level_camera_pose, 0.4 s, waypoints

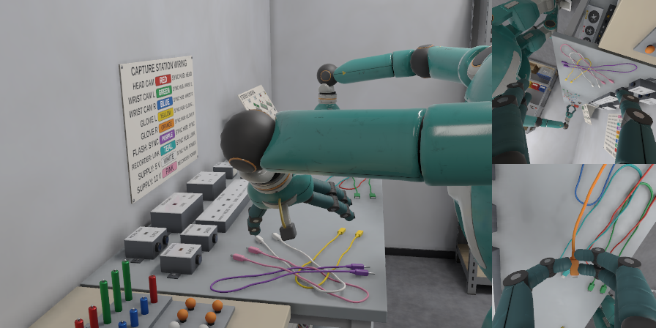R 248 358 1649, -3 100 -1, 99 3 12, 5, tips 0 -12 129, 12 9 131, -12 12 131. L 74 274 756, 31 66 68, -95 26 17, 126, tips 0 75 145, 12 -74 147, -12 -74 147. Base. Camera 1275, -1 24 97, 100 3 0
R562590662497600499599503512005t500500500i500500500m500500500 L518568439531566568405526517126t500500500i500500500m500500500 B500500500

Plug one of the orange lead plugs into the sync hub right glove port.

R559589660488599504596510524000t500519485i500483488m500480488
